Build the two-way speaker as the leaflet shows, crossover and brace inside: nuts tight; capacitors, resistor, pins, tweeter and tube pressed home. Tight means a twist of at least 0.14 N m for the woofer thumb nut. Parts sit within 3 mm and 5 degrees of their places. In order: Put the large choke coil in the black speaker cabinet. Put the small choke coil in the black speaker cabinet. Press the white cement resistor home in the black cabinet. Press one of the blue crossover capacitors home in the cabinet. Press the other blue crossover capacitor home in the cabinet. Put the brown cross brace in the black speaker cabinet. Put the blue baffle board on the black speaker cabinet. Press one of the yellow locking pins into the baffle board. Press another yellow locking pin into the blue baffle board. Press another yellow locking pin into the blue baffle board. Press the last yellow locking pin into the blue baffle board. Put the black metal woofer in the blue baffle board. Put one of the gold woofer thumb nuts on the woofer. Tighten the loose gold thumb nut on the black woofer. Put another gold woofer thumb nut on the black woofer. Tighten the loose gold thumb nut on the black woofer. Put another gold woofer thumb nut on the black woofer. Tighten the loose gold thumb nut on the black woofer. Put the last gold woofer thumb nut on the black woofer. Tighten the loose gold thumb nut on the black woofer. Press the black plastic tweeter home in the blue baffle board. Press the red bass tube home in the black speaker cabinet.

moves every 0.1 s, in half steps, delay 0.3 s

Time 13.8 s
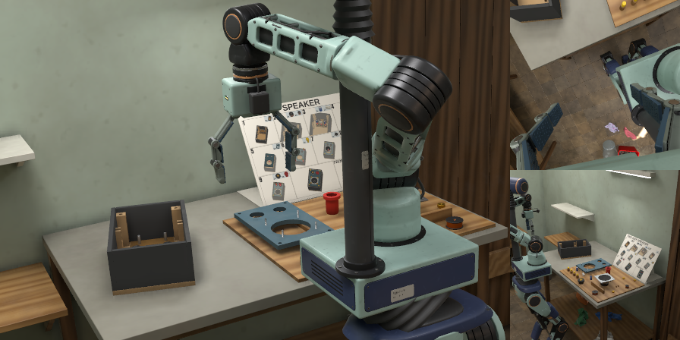C518 R493610594498600507595500533129e555565532

R463406434537484521492e550516497
R464400432534484526500e531520494
R465398434530484528492e517524490
R467396434526482529500e511518492
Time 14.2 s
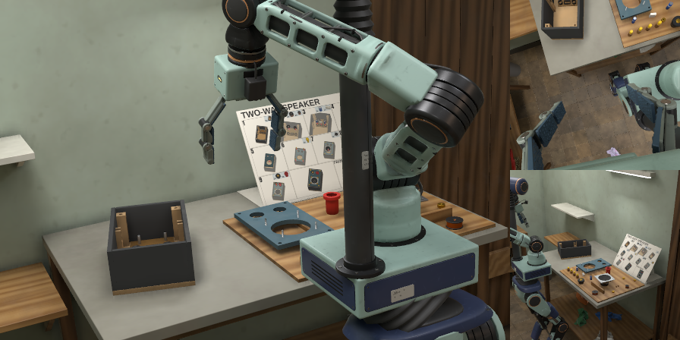C518 R486594583486594531591500541115e566570529

R469394434524482531493
R473392435521482531500
R477390439517482532492
R482386442515482532500
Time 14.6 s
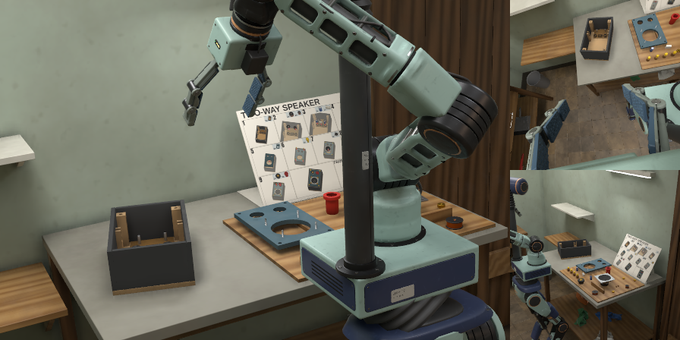C518 R479571568463580548584507553102e571574528

R486384445513482533492
R491382451511482533500
R498380458507484533492
R505376465504484532500e498474516
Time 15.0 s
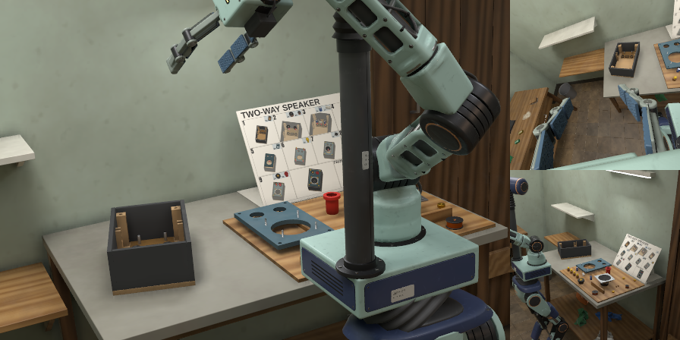C518 R475547555440562551574518565088e572573528

R512372472502484532492
R520372487500486532500
R529376504498488531493
R536382523494490527500
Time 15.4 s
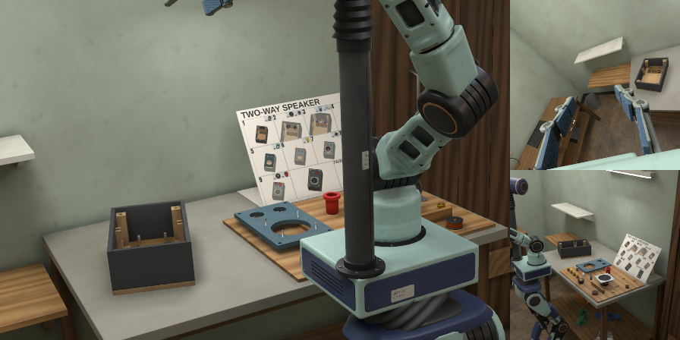C518 R475520545422543545560530574075e572567532

R543390545489494524500
R546406572486498518500
R549426590483500510500
R547452607480502505500
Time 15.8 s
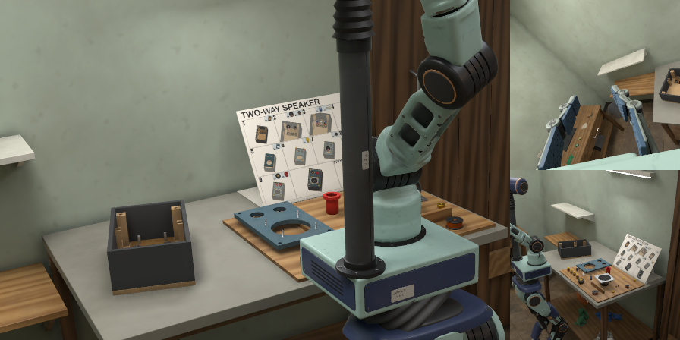C518 R483494547411527538546544577064e573558539

R544474615480506501500
R542492617479506495500
R539506620477506491500
R537520622476506489500e509476539
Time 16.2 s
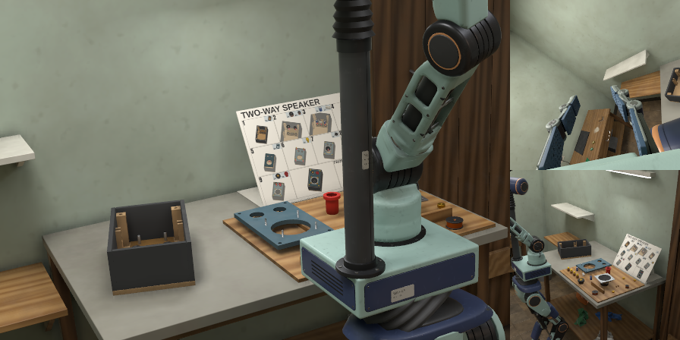C518 R493480567410526535543557570064e578548550

R537532618476506485500
R536542614474506485500
R534548616474506485500
R536552612473504483500
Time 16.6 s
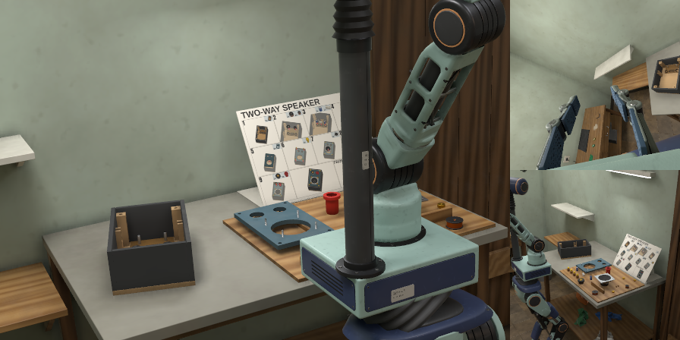C518 R502483593413538532550565558064e582542559

R535558606473502483500
R535564604473502483500
R536568602474502485500
R536570600472502486500
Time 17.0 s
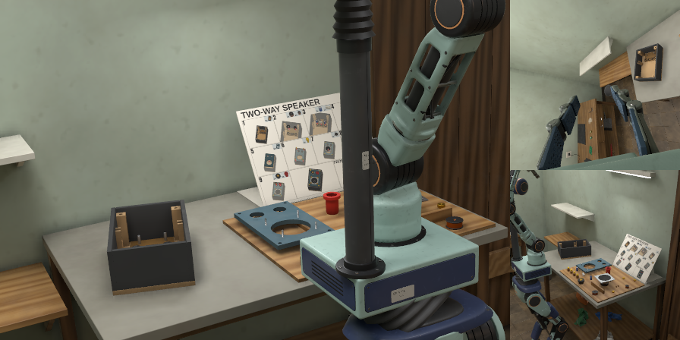C518 R510493617419553525558569543064e585538569

R538574598472504488500
R538576598474504487500
R537576592476504489500
R536580588476506489500
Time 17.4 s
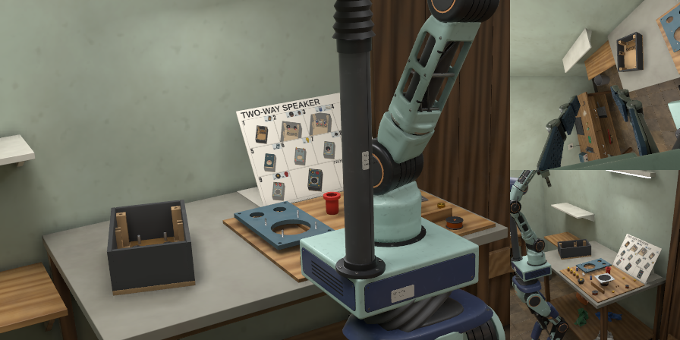C518 R518509640425565513565570528064e585534578

R538582588479506491500
R542584585481508491500
R543586581481510491500
R542582571483510490500
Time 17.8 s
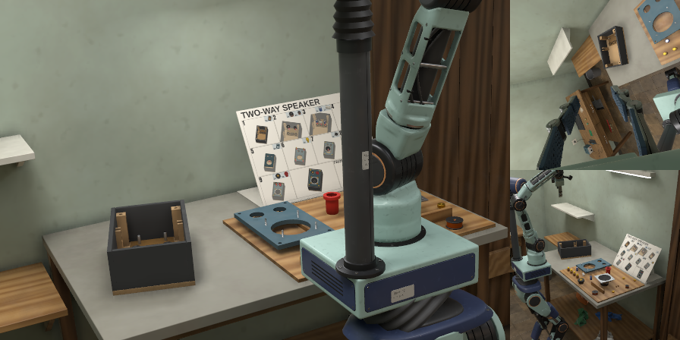C518 R527528662430572500571569511064e581530590

R538572559486510490500
R530554542493510491500
R522540529497508492500
R512520514499504494500
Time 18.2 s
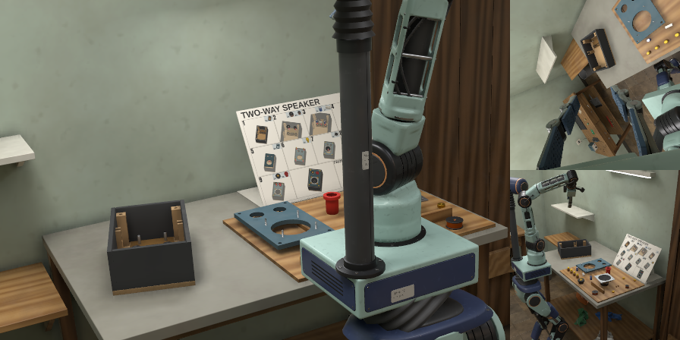C518 R536544676434575495575566498064e576527598

R505506505
R502500500500502498500
hold
hold
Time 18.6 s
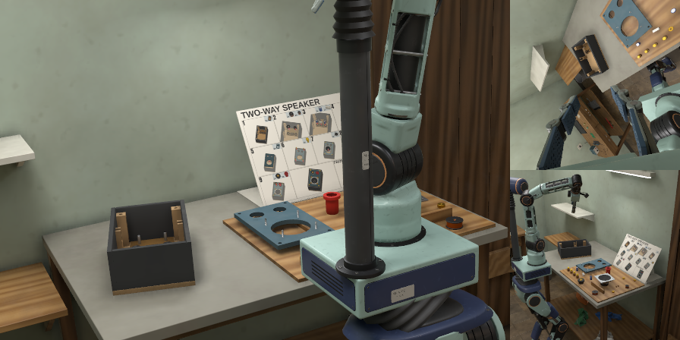C518 R540552681437577495578563493064e572526602

R506508503502502498500
R517522508501504496500
R534542513503506492500
R549564519504510487500
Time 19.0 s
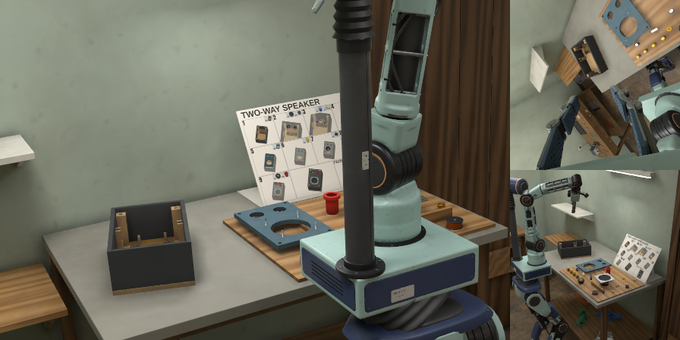C518 R541552681438578496578562492064e572526602

R564582525505514481500
R577594528505516477500
R581600531505516477500
R581602533505516477500
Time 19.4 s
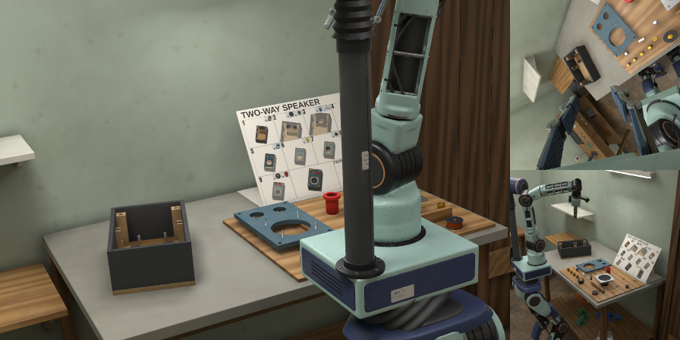C518 R551565685445583502583555488064e573526599

R581604533505516475500
R581602531502516473500
R583602533502518473500
R581600533505518475500
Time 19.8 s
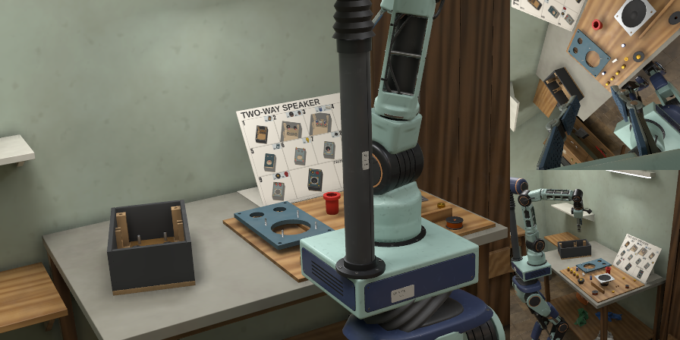C518 R566584691457590509588544481064e572526600

R581602533503516475500
R581602531503516475500
R579604533503516475500
R577606530503516475500
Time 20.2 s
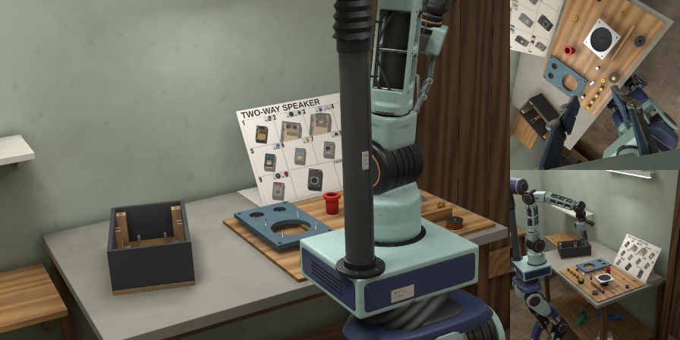C518 R584606697475596515591529471064e566525607

R573610530501516476500
R567610529501514480500
R562616526501512482500
R555620521500512482500
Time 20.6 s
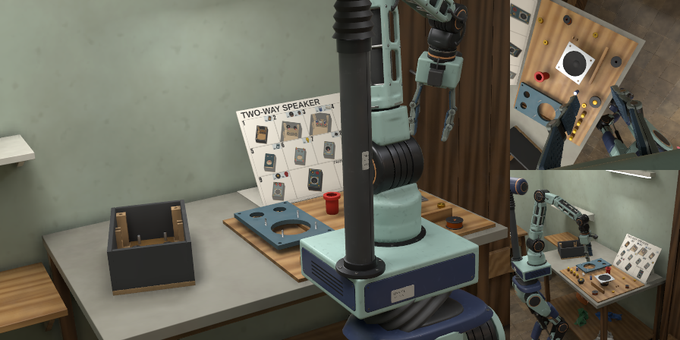C518 R601630703493598517591513461064e555527626

R541620517500510486500
R526618513501506490500e511548581
R515600508e517542562
R505582505e520534546
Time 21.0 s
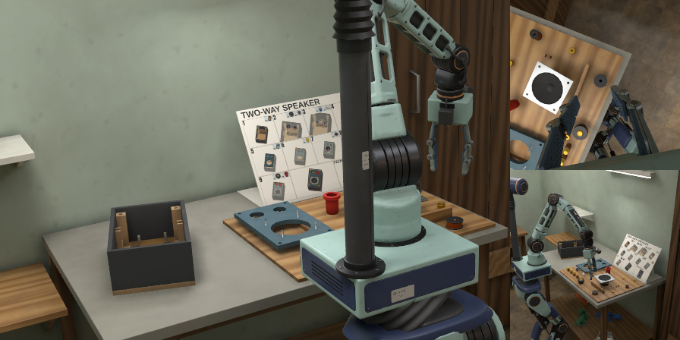C518 R614658708507599515588501452064e552538654

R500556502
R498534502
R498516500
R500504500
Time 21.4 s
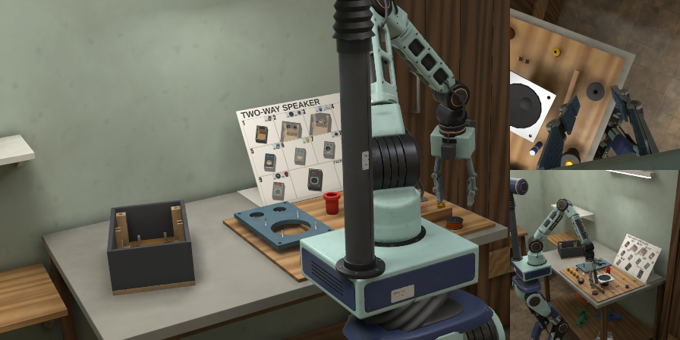C518 R617675709509598515587499451064e555545664

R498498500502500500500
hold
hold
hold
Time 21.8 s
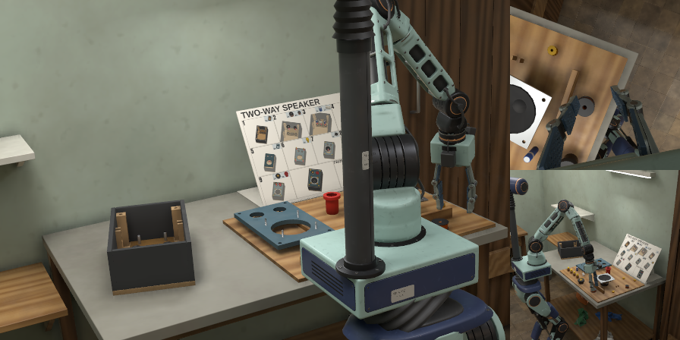C518 R616678709510598516587499451064e557546665

R500490502
R498478500500498500500
R485472496500488500500
R470476490498474500500
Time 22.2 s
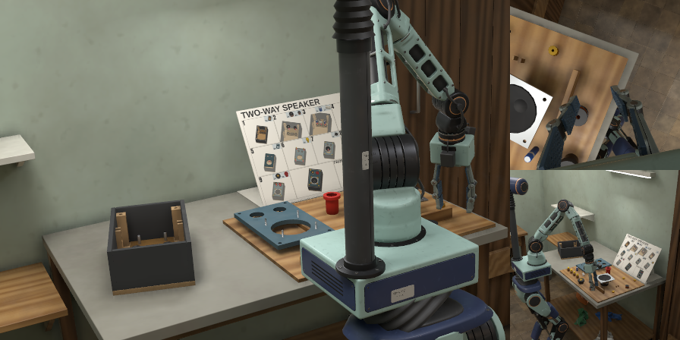C518 R616678709510598516587499451064e557546665

R454494488498456500500
R442512486498444500500
R445524483498448500500
R454528488500458500500
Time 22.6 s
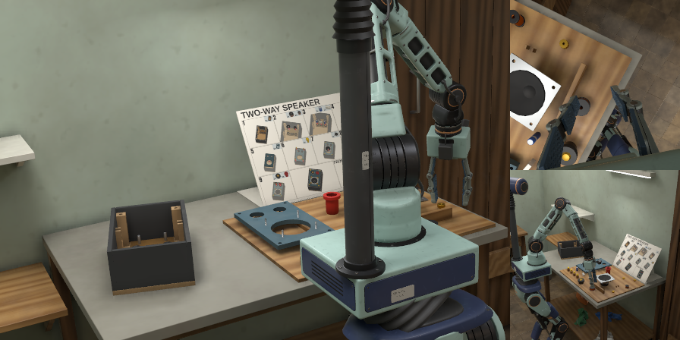C518 R610673708506598517595499469064e556541659

R473526494500476500500
R487520496500490500500
R496510499500496500500
R500502500
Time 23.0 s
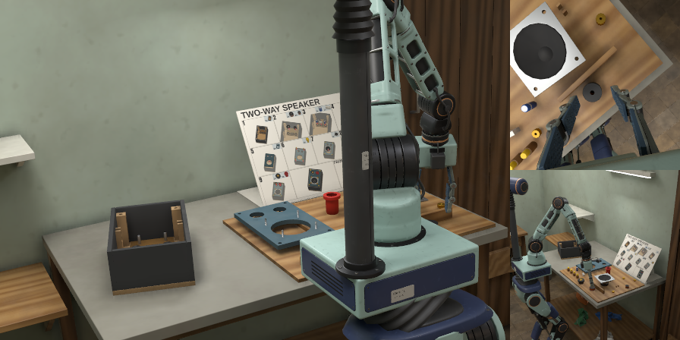C518 R601678705501598517600499499064e559539657

R500500500
hold
R500502500
R500510500
R498522500
R500534500
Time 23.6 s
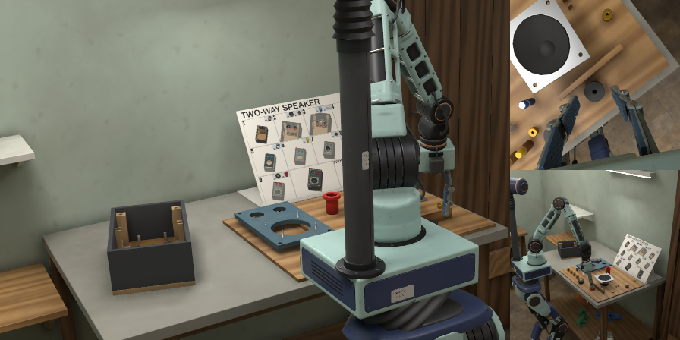C518 R600680705501598517600498501064e560540657

R502538500
R500532500
R500522500
R500510500
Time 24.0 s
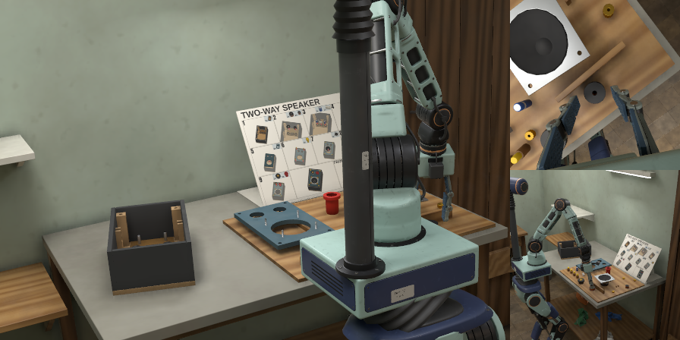C518 R600685705501599517600499501064e563543662

hold
hold
R500500500500500500466
hold
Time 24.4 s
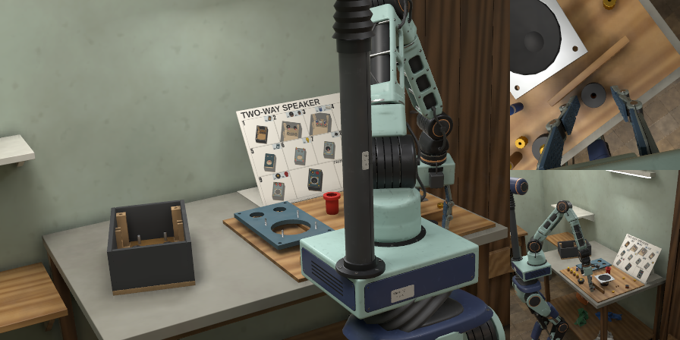C518 R600689705501599517600499501064e565544663

hold
hold
hold
hold
hold
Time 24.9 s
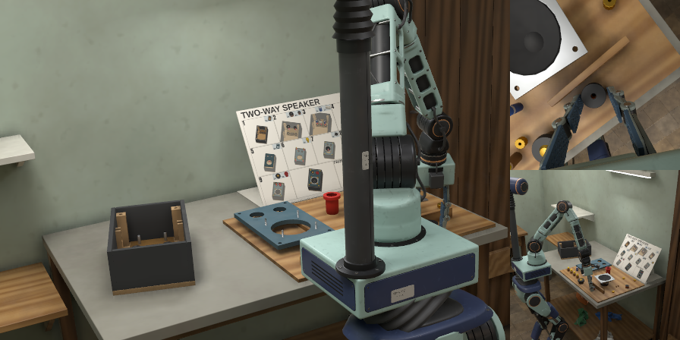C518 R600689705501599517600499501044e565544663

hold
R500484500e485494496
R498468500e476486485
R488448500e465476468
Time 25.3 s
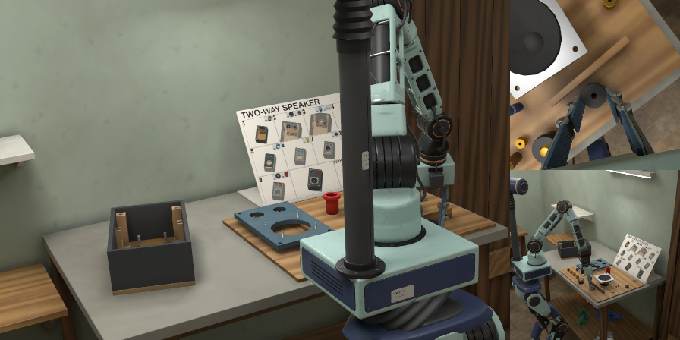C518 R600689705501599517600499501042e565544663

R472436500500498500500e457468455
R436438501498494500500e446466447
R403452501498492500500e442470445
R387466501500490500500e442476447
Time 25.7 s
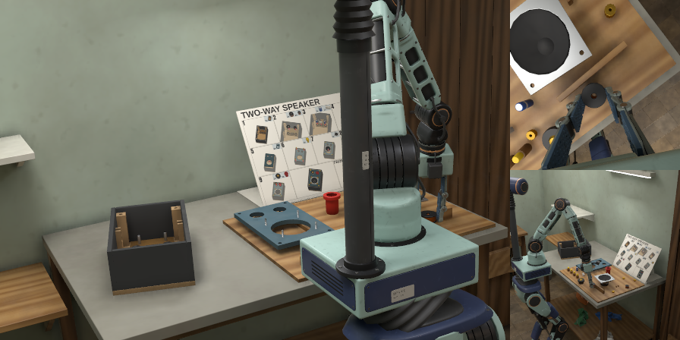C518 R598681705501598517600499502042e560541659

R381476502500488500500
R379482503500488500500
R377486503500490502500
R375488501498490502500
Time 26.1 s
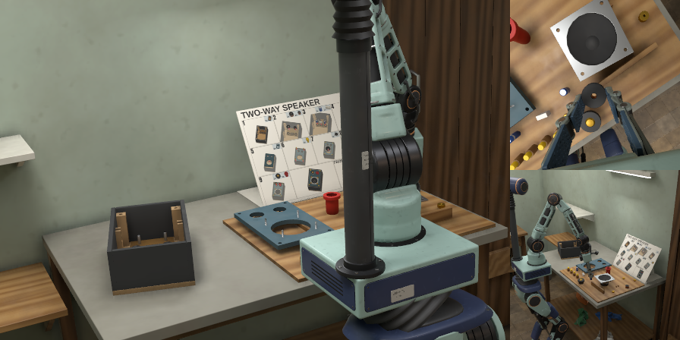C518 R574671705500598517600498509042e545534645

R377488501498488502500
R377488503500488502500
R378486505500490502500e452504476
R379488503500490500500
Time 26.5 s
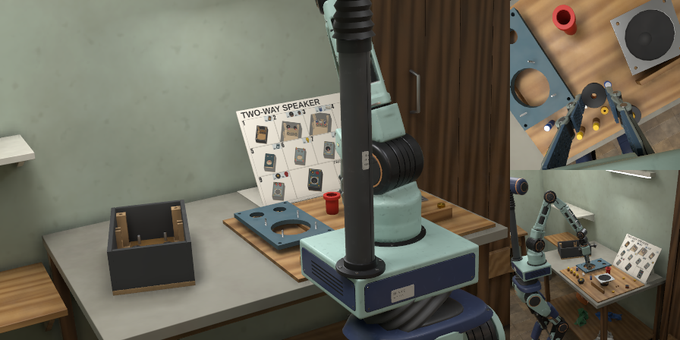C518 R547668706499599517598498517042e536532638

R377488503500488500500
R379486503500488502500
R379486503500490502500
R375488503500490502500
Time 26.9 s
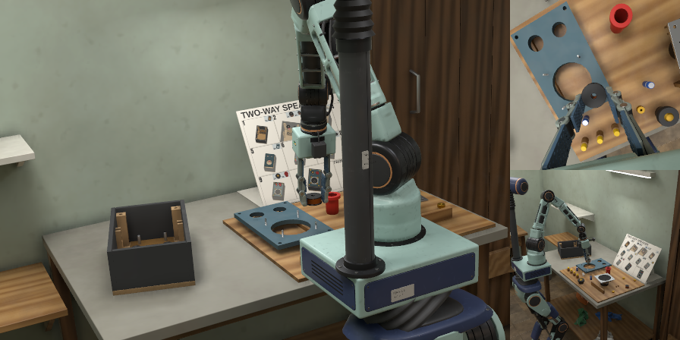C518 R524666707498599517597498524042e527533634

R375488503500488502500e448524487
R379486505502488502500e448526489
R378486505502488502500
R378486505502490502500
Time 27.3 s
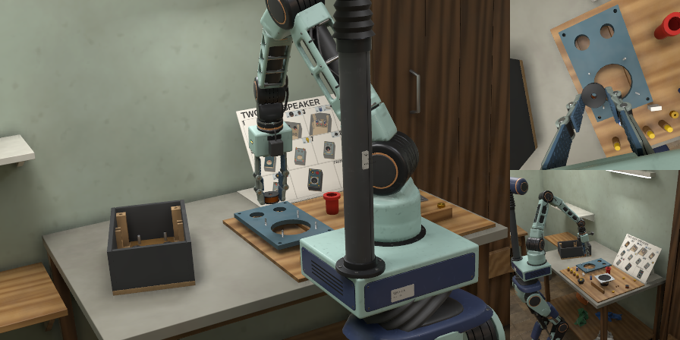C518 R497663708496599517595498532042e517537631

R379488503500490502500
R377486503500488502500
R376488505500488502500
R378488505502488502500
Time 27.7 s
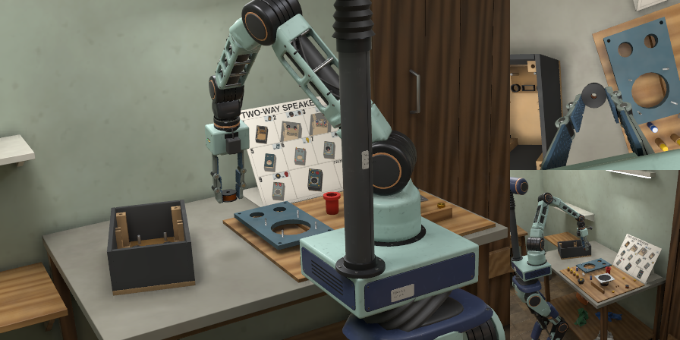C518 R470660709495598517592498539042e506543629

R379488503502490502500e449556509
R377490503502490502500e448566515
R379496503500488502500e453572525
R396506504500490502500
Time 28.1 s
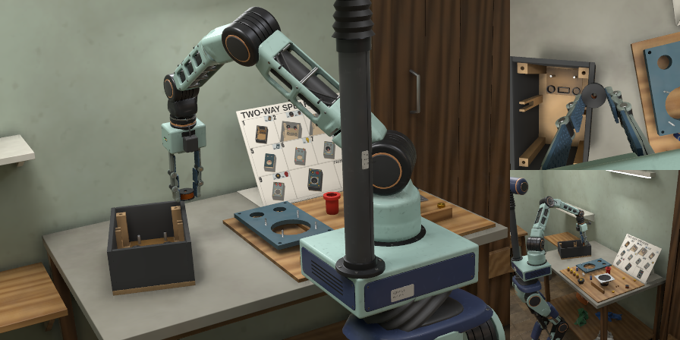C518 R440658710493598516588498548042e492556631

R416512506502492502500
R446516503
R472516500501498504500
R492510501
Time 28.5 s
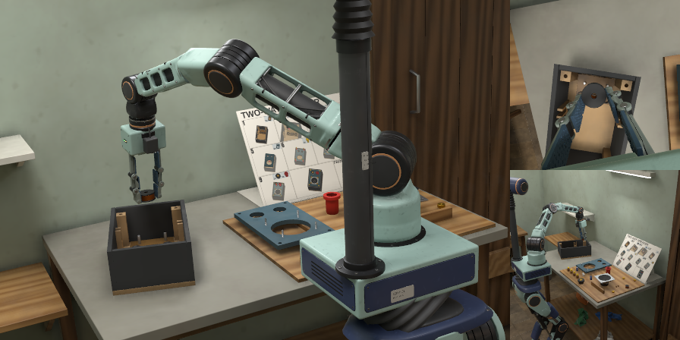C518 R419658710493599516585498553042e484569636

hold
hold
hold
R500512498
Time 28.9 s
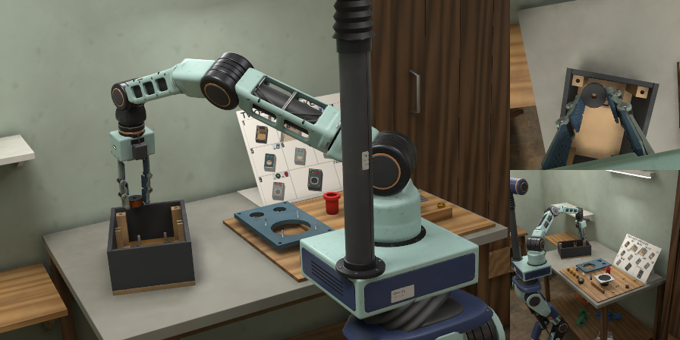C518 R414661711491598516584499554042e482576639

R497528496
R497550496
R498564498
R500570500
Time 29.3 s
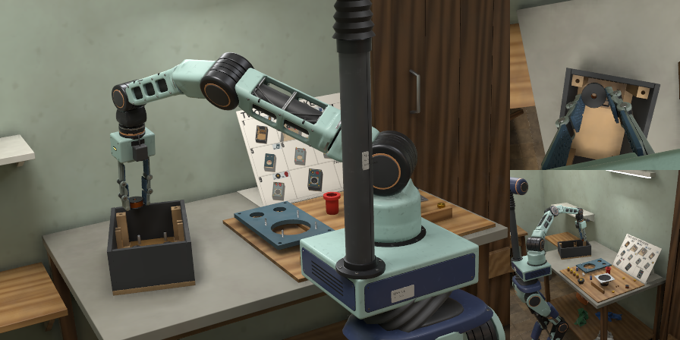C518 R414664710491598516584499554042e481577639

R500564500
R500550500
R500534500
R500524500
